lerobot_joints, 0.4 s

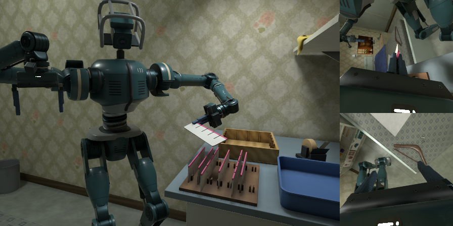R joints 159 86 -134 125 -72 107 -140, 307 -370 1049, 0 0 -100, 0 -100 0, 110. L joints 56 90 -78 110 -27 76 163, 291 271 935, -22 -90 -39, 9 38 -92, 3. Torso joints 356. Base. Camera 1161 -403 1180, -84 51 -18, 52 86 2
{"right_j1.pos": 158.7, "right_j2.pos": 85.8, "right_j3.pos": -134.2, "right_j4.pos": 124.7, "right_j5.pos": -72.2, "right_j6.pos": 107.5, "right_j7.pos": -140.2, "right_grip.pos": 100, "left_j1.pos": 56.2, "left_j2.pos": 90.0, "left_j3.pos": -78.2, "left_j4.pos": 109.7, "left_j5.pos": -27.0, "left_j6.pos": 75.8, "left_j7.pos": 163.5, "left_grip.pos": 3, "t1.pos": 356.0, "forward.pos": 0.0, "left.pos": 0.0, "turn_left.pos": 0.0}

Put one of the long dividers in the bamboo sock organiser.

{"right_j1.pos": 158.7, "right_j2.pos": 85.8, "right_j3.pos": -134.2, "right_j4.pos": 124.7, "right_j5.pos": -72.2, "right_j6.pos": 107.5, "right_j7.pos": -140.2, "right_grip.pos": 100, "left_j1.pos": 70.0, "left_j2.pos": 76.1, "left_j3.pos": -76.9, "left_j4.pos": 98.9, "left_j5.pos": -47.9, "left_j6.pos": 99.9, "left_j7.pos": 164.4, "left_grip.pos": 0, "t1.pos": 356.0, "forward.pos": -0.1, "left.pos": 0.1, "turn_left.pos": 0.0}
